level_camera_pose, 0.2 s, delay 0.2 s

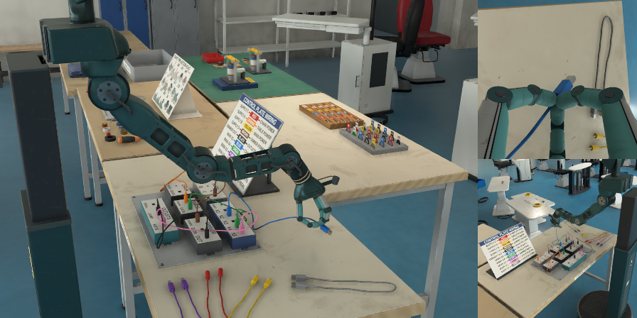R 254 842 1534, 32 83 -45, -45 -28 -85, 2, tips 0 -11 136, 6 4 133, -9 5 136. Base. Camera 1744, 0 37 93, 100 0 0
R563710634532583455455472415002t500500500i500500500m500500500 B500500500

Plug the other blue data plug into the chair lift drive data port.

R563704634532583455455472415000t500505498i499499500m506497497
